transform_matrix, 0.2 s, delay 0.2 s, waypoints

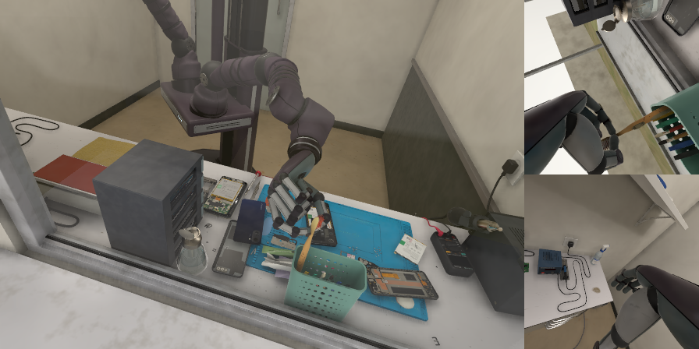R 562 57 1160, 0 0 -100, 100 0 0, 114, tips 15 -24 137, 21 109 141, 4 109 141, -13 110 136, -28 111 118. L 248 1065 979, 7 95 -32, -99 9 7, 0, tips 17 -32 122, 17 -47 123, 7 -37 65, -9 -36 58, -23 -36 52. Camera 524 1289 1347, -46 -65 -60, -86 49 12
right matrix: 0.000 1.000 -0.002 0.562 1.000 0.000 -0.002 0.057 -0.002 -0.002 -1.000 1.160; gripper: 0.114; thumb: 0.015 -0.024 0.137; index: 0.021 0.109 0.141; middle: 0.004 0.109 0.141; ring: -0.013 0.110 0.136; little: -0.028 0.111 0.118
left matrix: -0.100 -0.993 0.066 0.248 -0.313 0.094 0.945 1.065 -0.944 0.074 -0.320 0.979; gripper: 0.000; thumb: 0.017 -0.032 0.122; index: 0.017 -0.047 0.123; middle: 0.007 -0.037 0.065; ring: -0.009 -0.036 0.058; little: -0.023 -0.036 0.052

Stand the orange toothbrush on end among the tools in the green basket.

right matrix: 0.000 1.000 -0.001 0.562 1.000 0.000 -0.001 0.057 -0.001 -0.001 -1.000 1.160
left matrix: -0.101 -0.993 0.066 0.247 -0.314 0.095 0.945 1.064 -0.944 0.074 -0.321 0.934; thumb: 0.017 -0.038 0.119; index: 0.018 -0.042 0.120; middle: 0.007 -0.038 0.066; ring: -0.009 -0.035 0.058; little: -0.023 -0.035 0.053
